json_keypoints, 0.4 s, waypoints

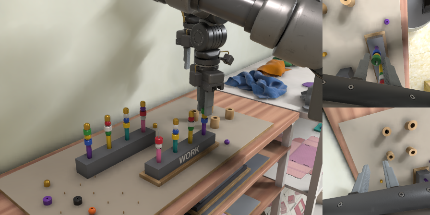R 600 -39 187, 0 1 -100, -100 1 0, 29. L 421 143 136, 0 0 -100, -90 44 0, 29. Base. Camera -70 906 521, 60 -70 -39, -76 -65 0
{"right": {"points": [600.3, -39.7, 307.0, 624.6, -39.0, 187.0, 576.0, -38.7, 187.0]}, "left": {"points": [421.2, 142.8, 255.5, 399.1, 153.5, 135.6, 442.8, 132.3, 135.5]}, "base": [0.0, 0.0, 0.000]}

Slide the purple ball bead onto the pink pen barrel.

{"right": {"points": [600.5, -40.1, 307.0, 624.6, -38.7, 187.0, 575.9, -38.3, 187.1]}, "left": {"points": [418.3, 139.1, 271.2, 396.3, 149.7, 151.2, 440.1, 128.5, 151.2]}, "base": [-0.7, 0.0, 0.000]}
